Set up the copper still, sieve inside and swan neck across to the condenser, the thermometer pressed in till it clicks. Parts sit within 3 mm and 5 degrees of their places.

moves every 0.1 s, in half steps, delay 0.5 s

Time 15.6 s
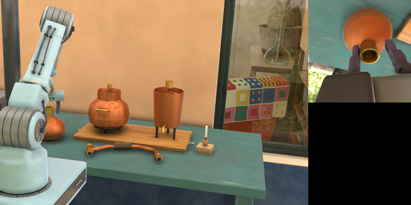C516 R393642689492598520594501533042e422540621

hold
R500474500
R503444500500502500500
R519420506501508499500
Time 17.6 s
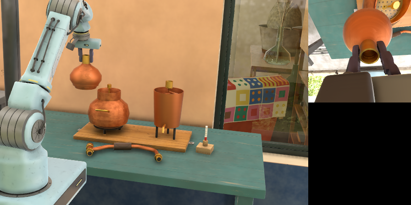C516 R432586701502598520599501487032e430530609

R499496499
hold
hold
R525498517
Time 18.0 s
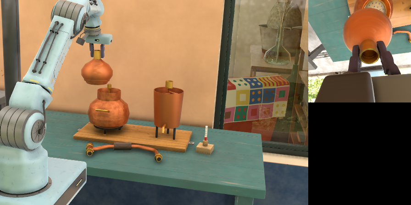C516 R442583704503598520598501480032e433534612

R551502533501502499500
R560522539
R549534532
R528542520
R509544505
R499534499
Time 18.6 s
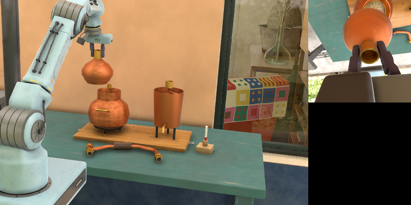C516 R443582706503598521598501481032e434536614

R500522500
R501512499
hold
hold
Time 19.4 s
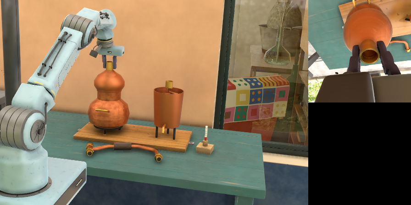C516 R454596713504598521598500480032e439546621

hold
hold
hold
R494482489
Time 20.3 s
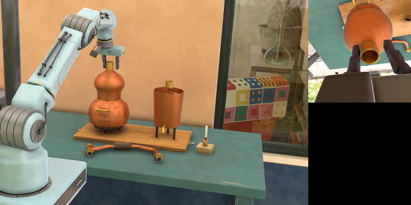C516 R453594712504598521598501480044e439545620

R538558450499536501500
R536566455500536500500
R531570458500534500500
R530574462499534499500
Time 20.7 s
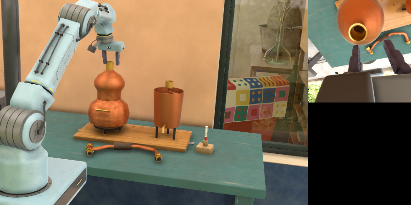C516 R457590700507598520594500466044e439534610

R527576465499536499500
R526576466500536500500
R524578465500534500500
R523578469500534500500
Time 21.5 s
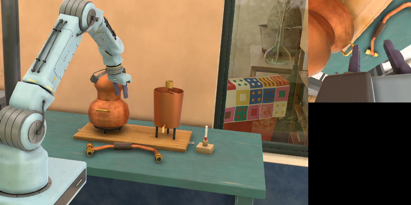C516 R470620683516598514565501424044e441532606

R516580477500534500500e508538532
R513572480499532499500
R511556485499524499500
R507538490500516500500
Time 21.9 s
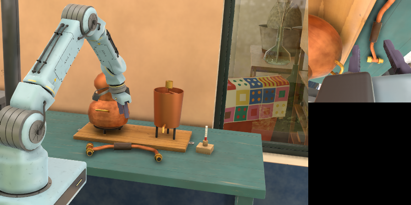C516 R475640676519598508540500408044e442538612

R503518494500510500500
R501506499
hold
R500500500
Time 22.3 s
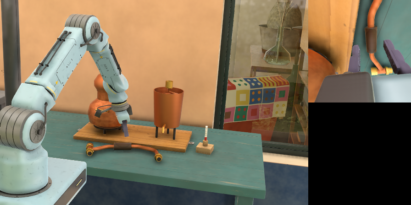C516 R478655672520598503519500402044e443545618

R500504500
R500520497
R501538496
R500544494501498501500
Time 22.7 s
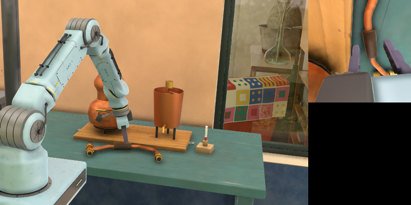C516 R479658671520598502513500401044e443548620

R500540492
R501526493500500500500
R501512499
hold
hold
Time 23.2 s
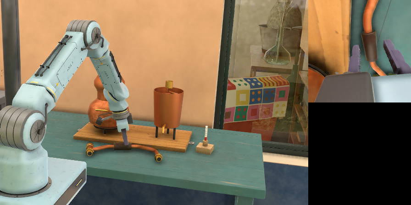C516 R479663670520598502513500401044e444550622

R500500500500500500460
R500500500500500500460
R500500500500500500460
hold
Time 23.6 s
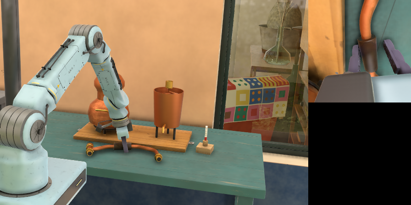C516 R479669669520598503514500401044e445553624

R500500500500500500460
R500500500500500500467
hold
hold
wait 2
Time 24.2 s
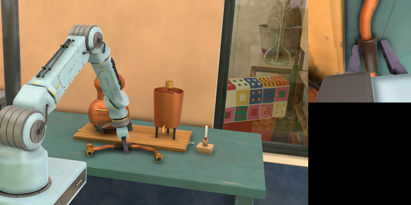C516 R479669669520598503514500401029e445554624

R500472500
R500446500503500500500
R502426507513502498500
R505422515524504498500
R506418520533506500500
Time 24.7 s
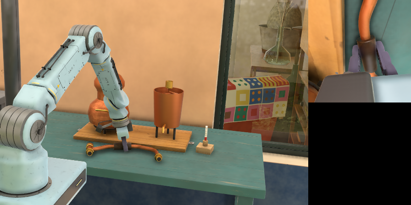C516 R479669669520598503514500401029e445554624

R509418519535506500500
R511420521535506500500
R508424521534506499500
R508422521535506497500
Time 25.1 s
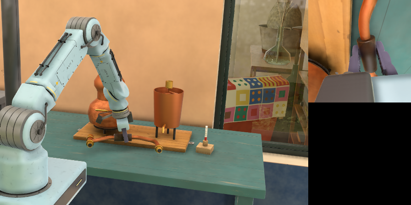C516 R479657671521597510513507401029e444547619

R506422520537504499500
R508424518537506499500
R509422517535506500500
R506420520535506500500
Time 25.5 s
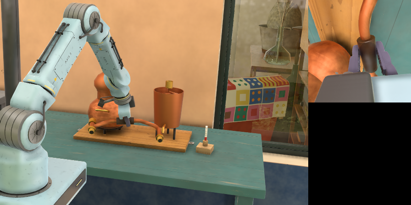C516 R481640675522591534508533406029e444535608

R509420519537506499500
R508422518535504497500
R508420518535506497500
R508420518537506499500e495486476
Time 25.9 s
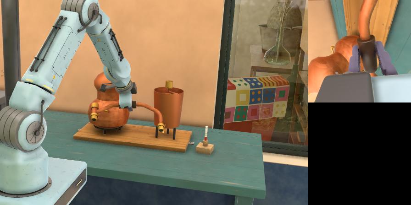C516 R483620680526576560504561421029e445526595

R508422518537506499500
R509422517537506499500
R509420517535506500500
R509422519534504499500
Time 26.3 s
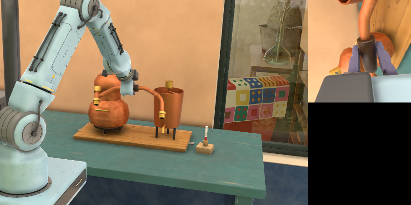C516 R485605684529559575502578438029e446522588

R511420521537506499500
R512422522537506499500
R511426524535506497500
R514446521527504498500
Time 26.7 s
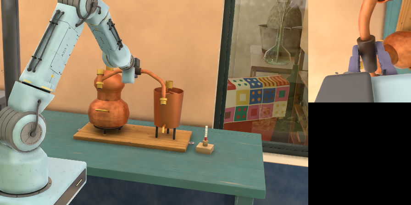C516 R487588688534536587500592462029e445520584

R509468519517502499500
R506484511510502501500
hold
R500498500501500499500
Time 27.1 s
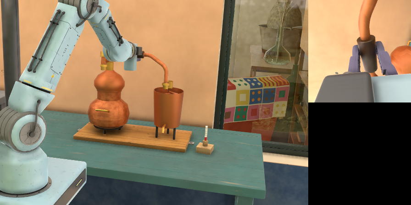C516 R490568694539508592500600491029e446519582

hold
hold
R505500521
R509502544e504518534
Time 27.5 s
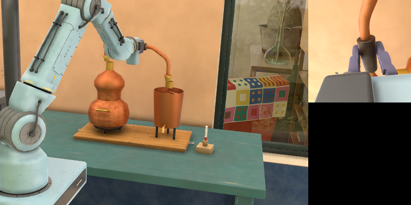C516 R491564696540500592500600500029e448521584

R510506548
R506504535
R505506518
R500510506
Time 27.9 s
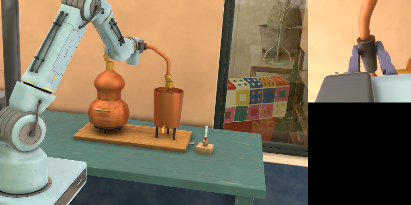C516 R491564697540500592501600500029e448521584

R499508499
R499508499
R499510501
R500508500
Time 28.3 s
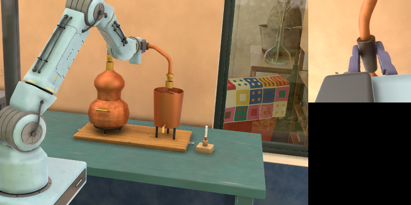C516 R494566706540500592500600500029e450526592

R500504500
hold
hold
hold
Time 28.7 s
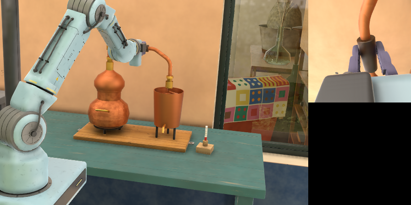C516 R493568706540500592501600500029e451526592

R500504500
R500510500
R500510500
R500506500
hold
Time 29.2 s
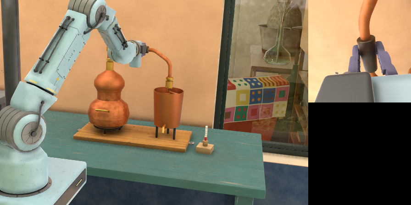C516 R493569706540500592501600500029e451527592

hold
R500504500500500500513
hold
hold
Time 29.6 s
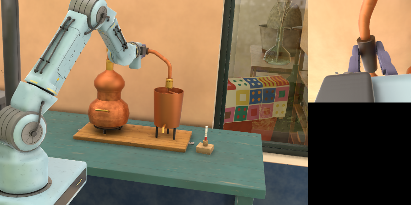C516 R493570706540500592500600500029e451527593

hold
hold
hold
R491498481
R484494458497500500482
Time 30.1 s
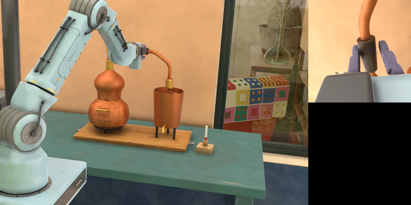C516 R493570706540499592500600501042e452527593

R492500441490498496500
R507510436483496492500
R530526441474496490500
R548538451468494487500
R558548461466492487500
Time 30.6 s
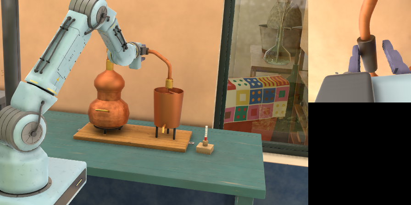C516 R492570703540500592500600500042e450525590

R558552467464494486500
R554554477464494486500
R556558481466492487500
R559560481466494487500e537524504
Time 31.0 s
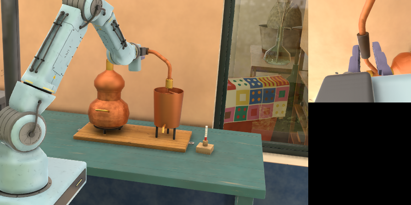C516 R494572691538509592505599488024e449521583

R556560484466494487500e536526509
R552560488464492486500e544530505
R555562488465494484500e554536501
R553562489465494484500e559544498
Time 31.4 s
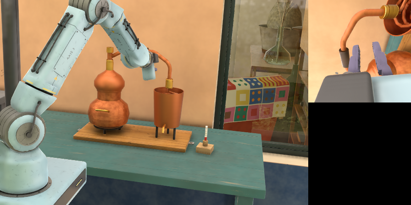C516 R508585684535532588518590460024e458524579

R553562489466492487500e564550496
R556562489466492487500e562556498
R559564489464494486500e558560505
R558564491464494486500e547558514
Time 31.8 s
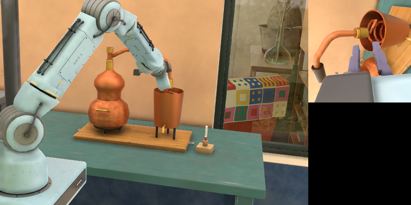C516 R520599680535551579530574439024e468531580

R552558491465494484500e532554524
R553560489467494486500e524552530
R556562489466494487500e521554536
R555560488466494487500e517556538
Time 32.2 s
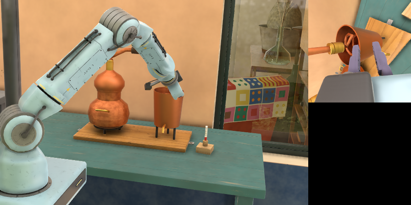C516 R531610678537564568539555427024e478539580

R552556488468494487500e513554536
R542544490474496487500e507544531
R528526493481498491500e502530521
R513512495e500514511
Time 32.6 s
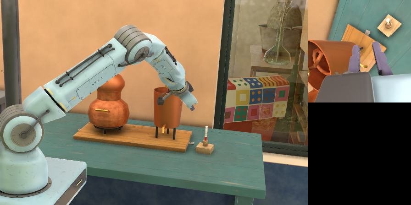C516 R543624676541576551548529417024e487552584

hold
R501498499500500500500
hold
R500500500
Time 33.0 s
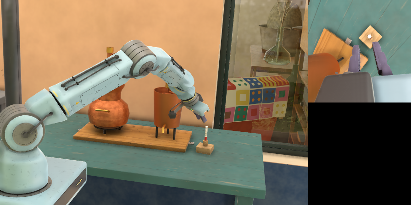C516 R554636673547582534554504416024e490563591

R501504501
R509522505
R517544511
R522560512
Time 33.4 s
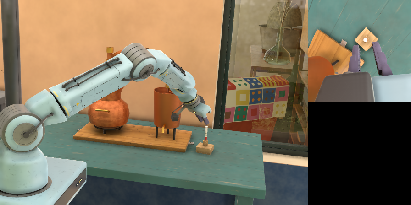C516 R556638672548582531554500416024e490565593

R522560509
R516556501
R508546497
R504526496
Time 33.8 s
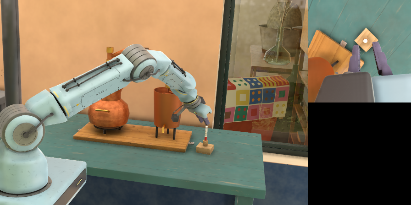C516 R557640673548582531554500416024e491567594

R501512499
hold
hold
R500500500500500500476
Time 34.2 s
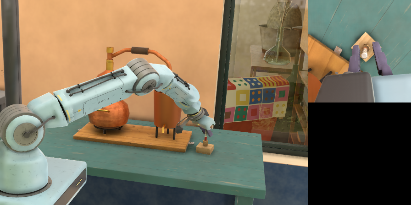C516 R562654674548582531554500416024e494580597

hold
hold
hold
hold
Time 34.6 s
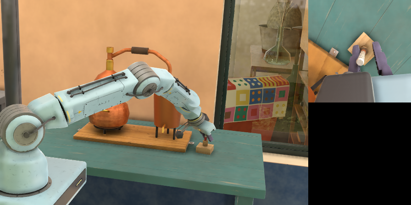C516 R562656674548582531554500416024e494581597

hold
hold
hold
R500480500
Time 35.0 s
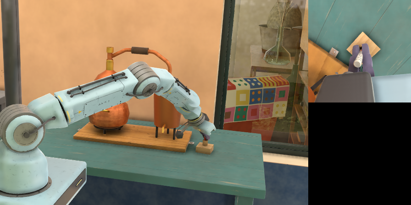C516 R562656674548582531554500416005e494581597

R497456500
R490434499500496500500
R481424496500494500500
R464416494500490500500
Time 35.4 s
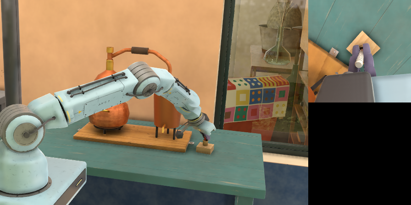C516 R562656674548582531554500416006e494581597

R446414494500484500500
R435414494500482500500e479420458
R429416497500482500500e474426460
R428420501499482501500e472434466
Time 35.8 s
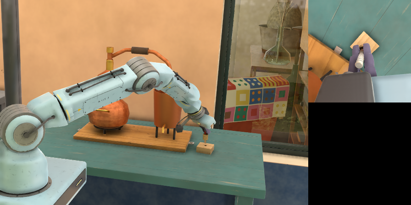C516 R561648674548582532555500417007e493575596

R425424504499482501500e469440471
R422428507500482500500e466442474
R418428512500482500500e467448477
R418432515499482501500
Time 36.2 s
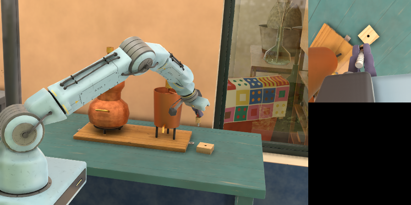C516 R548627673544582537565500424007e487554586

R419434517499482501500
R415436522500482500500
R415440525500482500500
R415440527500482500500
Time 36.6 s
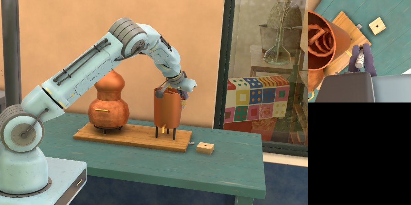C516 R534612674539582542573500432007e481543582

R413442529499482501500
R412444533499482501500
R415444536500482500500e476488511
R418444539500482500500
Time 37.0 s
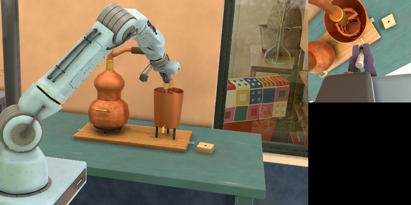C516 R515597677533582546582500442007e473534578

R418446541500482500500
R417446546500482500500
R421446547500484500500
R426446551501484501500
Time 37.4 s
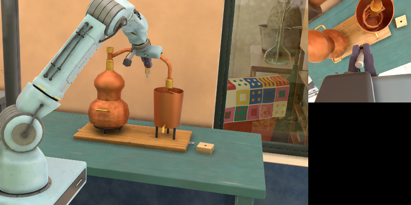C516 R494582685526582551590499456007e464528580

R433450552501484501500
R449460543500486500500
R463470531500490500500
R484484515
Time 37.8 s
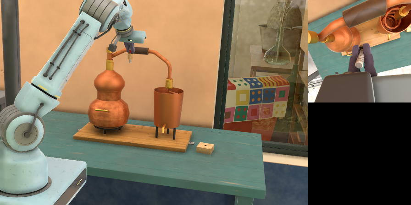C516 R478572693519582553594499467007e460527584

hold
hold
R500500500
R497500503
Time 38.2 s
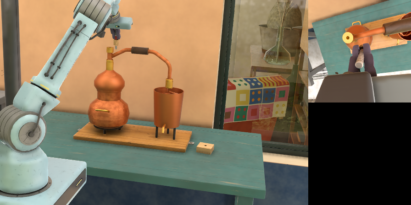C516 R462560704512583555598500479007e453530596

R492500517497500500500
R484502532494500500500
R480506536
R484506529
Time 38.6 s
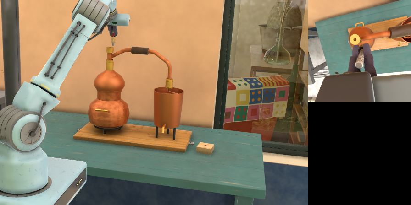C516 R461559705511582555598500480007e453530596

R494508516
R497510506
R501510499
R501508499
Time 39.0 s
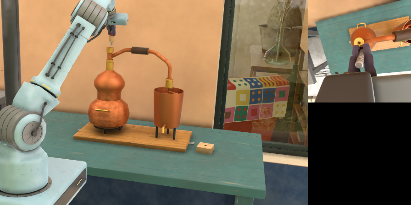C516 R458559711511584553598500480007e450534604

R500510500
R500510500
R500508500
hold
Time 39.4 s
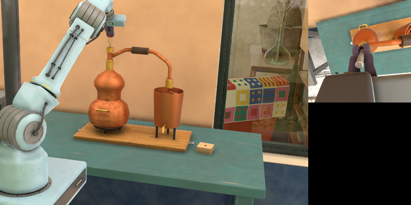C516 R457561713511584553598500480007e449535606

hold
R500512500
R500520500
R497520503e513508501
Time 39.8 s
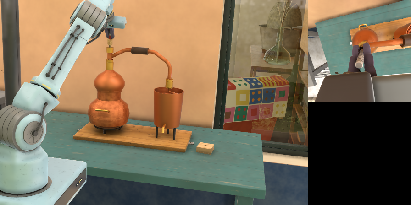C516 R457563713511584553598500480007e450535605

R497522506
R500524506
R500522506
R500512506
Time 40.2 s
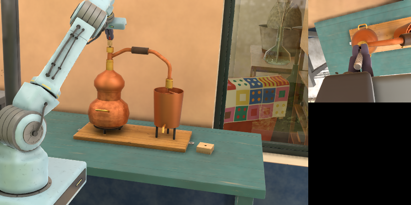C516 R458564712512584553598499480002e450535605

R500504506
R500500506
hold
hold
